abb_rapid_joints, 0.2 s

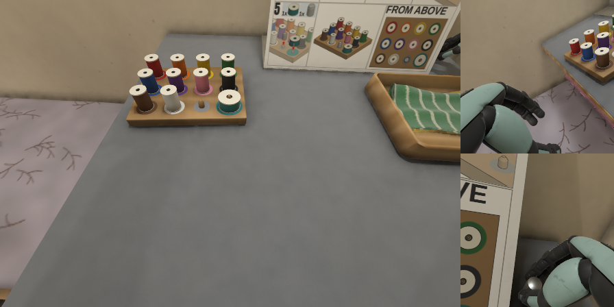R joints 97 72 -41 32 105 -62 37, 800 -540 27, 36 40 -85, 83 -56 9, 12, tips 13 25 105, 18 48 106, 3 51 105. L joints 82 143 -46 122 152 -56 31, 477 366 116, 1 -32 -95, -100 -4 1, 36, tips 13 -15 104, 18 -64 105, 3 -64 105. Torso joints 27. Base. Head 0 28. Camera 329 0 269, 55 0 -83, 0 -100 0
T_ROB_R: MoveAbsJ [96.8,72.1,-40.8,32.4,105.1,-62.0,36.9], vmax, fine, tool0;
T_ROB_R: g_MoveTo 11.8;
T_ROB_R: Set_thumb [12.6,25.2,104.6];
T_ROB_R: Set_index [17.8,47.8,105.6];
T_ROB_R: Set_middle [3.4,51.3,105.0];
T_ROB_L: MoveAbsJ [82.1,143.4,-46.4,122.1,152.4,-55.7,31.4], vmax, fine, tool0;
T_ROB_L: g_MoveTo 36.2;
T_ROB_L: Set_thumb [12.8,-14.8,104.5];
T_ROB_L: Set_index [18.2,-63.6,105.2];
T_ROB_L: Set_middle [3.2,-63.7,105.3];
Set_torso [26.5];
Set_base [0.0,0.0,0.0];
Set_head [0.0,28.0];

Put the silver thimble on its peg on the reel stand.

T_ROB_R: MoveAbsJ [98.0,73.6,-40.2,32.6,105.6,-64.5,37.3], vmax, fine, tool0;
T_ROB_R: g_MoveTo 0.0;
T_ROB_R: Set_thumb [13.3,32.4,102.7];
T_ROB_R: Set_index [17.2,43.3,104.2];
T_ROB_R: Set_middle [3.6,49.0,104.2];
T_ROB_L: g_MoveTo 36.8;
T_ROB_L: Set_thumb [13.0,-15.5,104.5];
T_ROB_L: Set_middle [3.3,-64.4,105.4];
Set_base [0.1,0.0,0.0];
